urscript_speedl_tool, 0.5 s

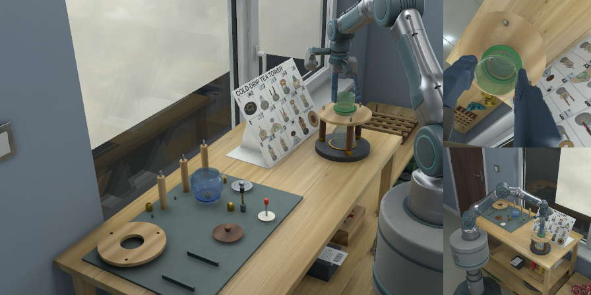R 376 740 1767, -1 100 1, -100 -1 8, 65. Base. Camera 946, -2 46 89, 100 4 0

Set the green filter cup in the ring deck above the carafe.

speedl(in_tool([0.001, 0.000, 0.024, 0.00, 0.00, 0.00]), a=5)
rq_move(88)
set_base([0.000, 0.000, 0.000])
